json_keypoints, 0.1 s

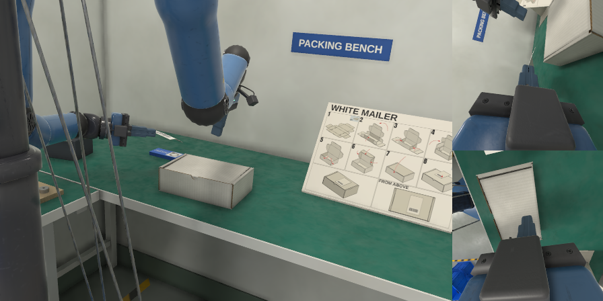R 555 14 179, -3 21 -98, 99 16 0, 0. L 468 198 154, 78 -61 -13, -18 -2 -98, 0. Base. Camera -427 -645 502, 80 51 -31, 55 -83 6
{"right": {"points": [559.3, -10.7, 296.0, 545.5, 12.4, 178.6, 565.3, 15.6, 178.6]}, "left": {"points": [374.8, 271.8, 169.8, 466.3, 197.9, 144.1, 469.9, 198.2, 163.8]}, "base": [0.0, 0.0, 0.000]}

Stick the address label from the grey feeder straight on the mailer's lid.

{"right": {"points": [559.4, -10.6, 296.0, 545.5, 12.6, 178.7, 565.3, 15.8, 178.7]}, "left": {"points": [373.6, 223.4, 166.2, 464.1, 147.8, 141.5, 467.5, 148.2, 161.5]}, "base": [-0.1, 0.0, 0.000]}
